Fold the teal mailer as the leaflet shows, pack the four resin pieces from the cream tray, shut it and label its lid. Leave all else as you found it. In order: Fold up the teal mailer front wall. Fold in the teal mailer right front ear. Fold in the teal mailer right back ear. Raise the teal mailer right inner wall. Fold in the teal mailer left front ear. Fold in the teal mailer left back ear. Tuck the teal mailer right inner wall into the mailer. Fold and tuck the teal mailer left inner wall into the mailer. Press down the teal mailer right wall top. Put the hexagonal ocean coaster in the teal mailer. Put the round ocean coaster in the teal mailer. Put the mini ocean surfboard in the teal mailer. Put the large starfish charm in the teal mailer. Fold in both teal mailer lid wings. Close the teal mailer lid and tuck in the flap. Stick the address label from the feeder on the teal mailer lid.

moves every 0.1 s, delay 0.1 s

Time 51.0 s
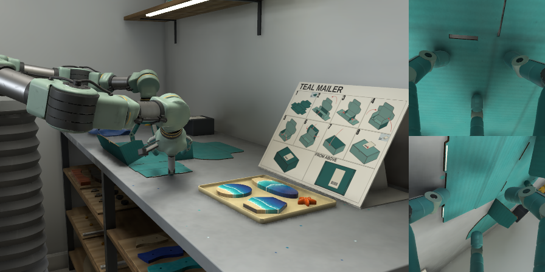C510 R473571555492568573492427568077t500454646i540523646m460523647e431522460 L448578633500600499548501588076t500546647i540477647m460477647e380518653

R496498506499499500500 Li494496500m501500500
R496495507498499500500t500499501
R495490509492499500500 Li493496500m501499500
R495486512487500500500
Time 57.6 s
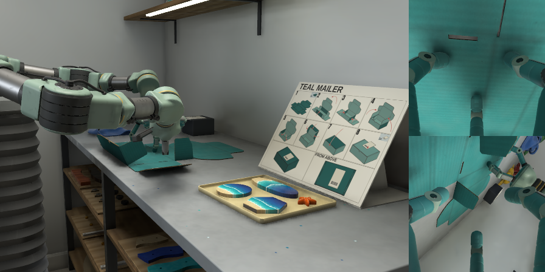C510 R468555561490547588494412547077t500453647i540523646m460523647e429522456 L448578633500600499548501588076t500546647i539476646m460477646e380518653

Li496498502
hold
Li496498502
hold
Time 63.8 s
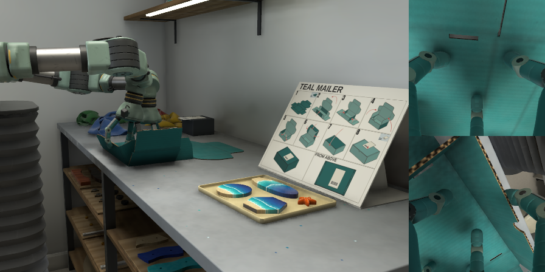C510 R432571593477597489418487556068t500458647i537522646m464521647e442498532 L448578633499600499548501588076t500546647i539477647m460477646e380518653

R514512507
R511513505i499499500
R507515503 L498508500t500503500i506497501m491496501
R503516502i498498500 L498492500i507497501m490495501
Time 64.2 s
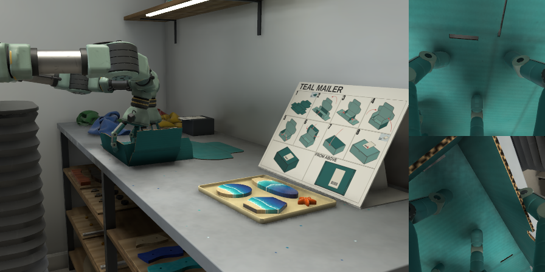C510 R436575595477597489418487556069t500458647i538522647m464521647e442501534 L447578633499600499548501588076t500547646i539477647m460477646e380518653

R502515501i497498500 L498475500i508497501
R501512501 L498472500i508497501m491495501
R500512500500499500500i496498500 L499476500i500500499m502500499
Rt500498501i495497500 Li497501499m506503499
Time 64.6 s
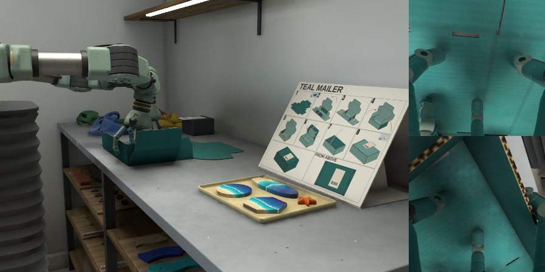C510 R437577596478597489419488557068t500460646i539522647m466523646e441501535 L447572633500600500548500588090t500549646i546474648m451472648e380514654

Rt500497501m497498501
Ri494497500m496498502 Li498501500
Rt500497502m496497502
Ri493497499m495497502 L495489503495497500500e494501507
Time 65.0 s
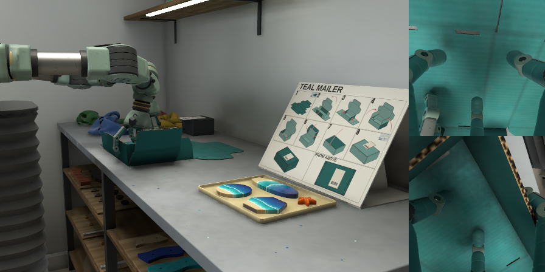C510 R437577596478597489419488557068t500459646i539522647m466522645e441501535 L447571633500600500548500588083t500549647i543475647m457475647e380514654

Rt500497502 L485470510488491500500e483497522
Rt500496502m494497502 L475452517481486500500
Ri493497499m493497502 L468441522476482500500
L464438522475481501500
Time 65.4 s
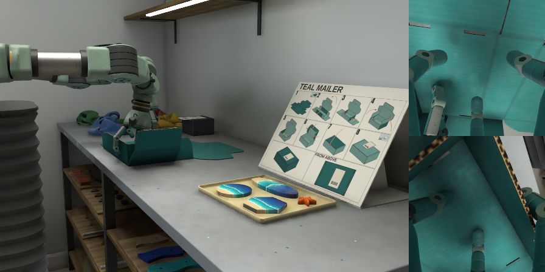C510 R437577596478597489419488557067t500459646i538521647m466522646e441501535 L442561636501599488539511591083t500549647i543476647m457475647e373512663

Rt500496502i493497499m492497502 L461440520474481501500
Rt500496502 L453450515474481501500
Ri492498499m491497502 L443467509474481501500
Ri492498498 L433483504474481501500
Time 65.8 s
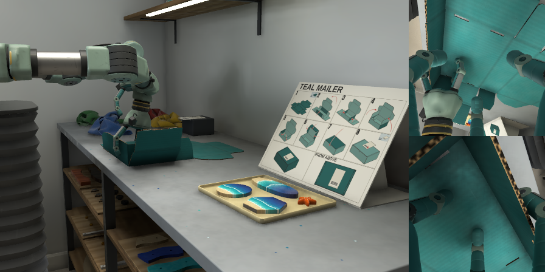C510 R437577596479597489418489557067t500459647i537521647m466521646e441501535 L431545640506593464522534592083t500549646i543476647m457475647e362511673

Rt500495501m490497502 L427493501474481501500e425553528
L427502498474482501500
Rm489497501 L430512495474482501500
L444529492474482501500
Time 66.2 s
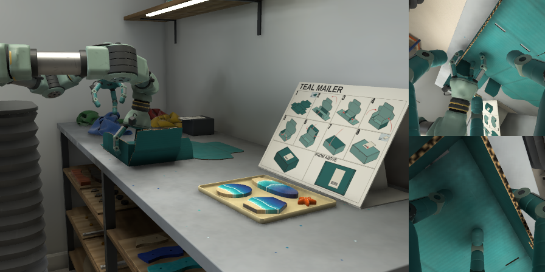C510 R437576596479597489418489557066t500458647i536520647m466520646e441501535 L409540641516580442503559581083t500549646i543476647m457475647e339525684

Rm488498501 L462548489473481501500
L486562486473481501500e445571470
Ri494500499m488499502 L506567484473481501500e464570460
Rm487499502 L521556489478484501500e487555463
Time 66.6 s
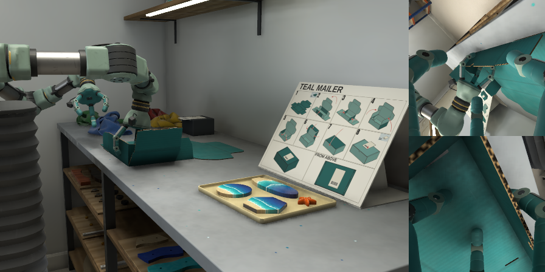C510 R437577596479597489418489556066t500458647i536520646m466520646e441501535 L395554637531557424487582556083t500549646i543476647m457475647e312552677

L529535500e507530476
Rm486499502 L532515508
Ri495500499 L534502512
L534498509
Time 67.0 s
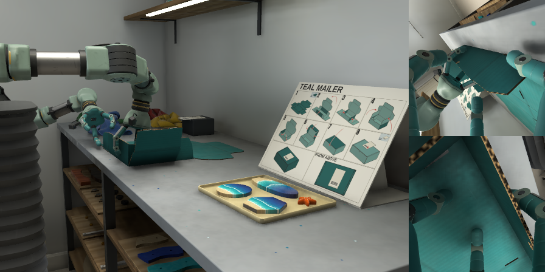C510 R437577596479597489418488556066t500458647i535520646m466520646e441501535 L403565636540545420481589541083t500549646i543476647m457475647e314560672

Ri495500499m485500502 L535497505
L535497499
Ri496500499m485500501 L534496492t500499500
Rm484500501 L532497486
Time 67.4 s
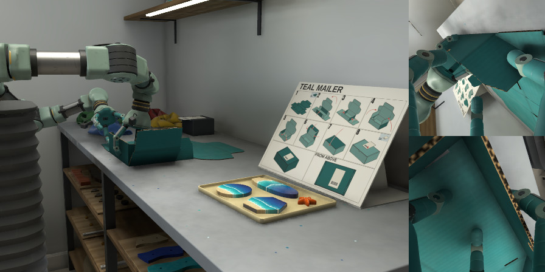C510 R437577596479597489418488556066t500458647i535521646m465520646e441501535 L413565638540545420480589541083t500550647i543476647m457475647e324557672

Rm484501502 L529497480t500498500
Rt500496501i497500500m484501502 L525498475
L520499471
Rm483501502 L514500468t500498500
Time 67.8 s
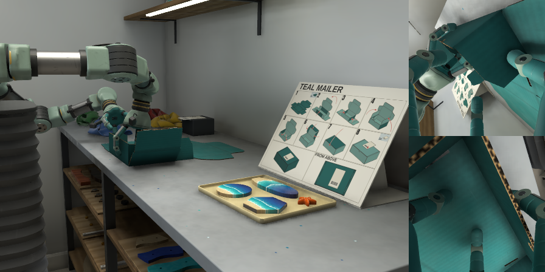C510 R437577596479597489418488556066t500458647i535521646m465520646e441501535 L423564633540545420480589541083t500550647i543476647m457475647e333557669

L508500466
Ri497499500 L501501466
Rm482501502 L496501468
L492502473e496515488
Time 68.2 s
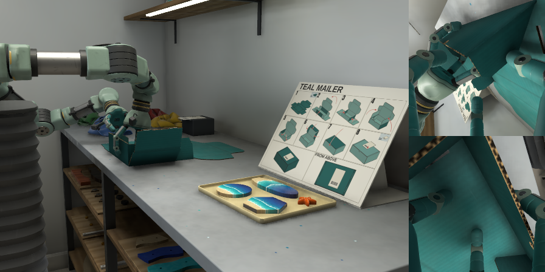C510 R437577596478597489418488556067t500458646i536522647m465520646e441501535 L426564622540546420480589541082t500549647i543476647m457475647e337561664

L490502477
Ri497498499m482502501 L491501484
hold
Rm481502501
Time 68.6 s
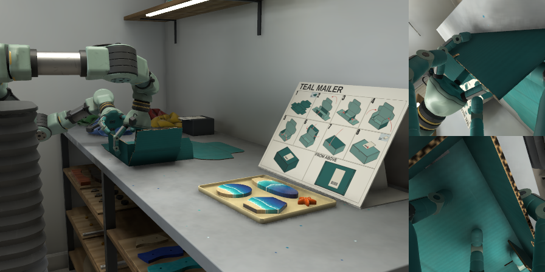C510 R437577596478597489418488556067t500458646i536522647m465520646e441501535 L423565615540546421480589541082t500548647i543476647m457475647e335565661

Rm481502502
hold
Ri497497500 Lt500501500
Rm481503502
hold
Rt500495502i496497499
Rm480503502
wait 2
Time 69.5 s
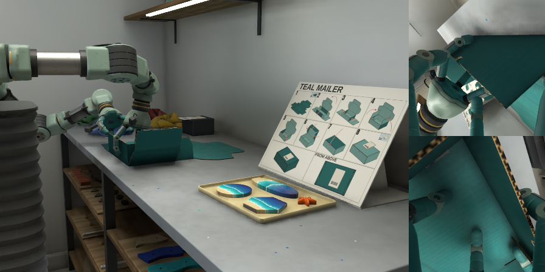C510 R437576596479597489418488556068t500458647i537521647m464520646e441501535 L423565614540546420481589541082t500549647i543476647m457475647e335565661

Rt500495501
Ri496497499m481504502
hold
hold
Ri496496499
Rt500496501
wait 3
Rm481505502
Ri495496499m481505502 Lt500501501
Rm481505501
L501500500
Rt500496500 L505499507t500501500
L510498514
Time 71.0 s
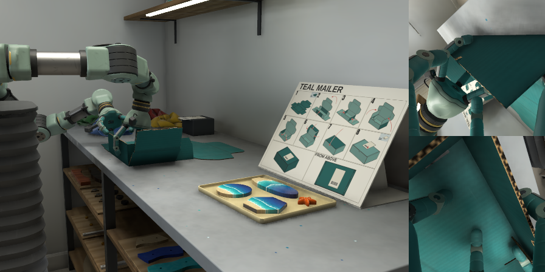C510 R437576596478597490418488556068t500458647i537521647m464520647e441501535 L423565614540546420481589541083t500549647i543476647m457475647e335565661

L512497524
Rm481506502 L511498530t500500499
L505498533
L500498533t500499500
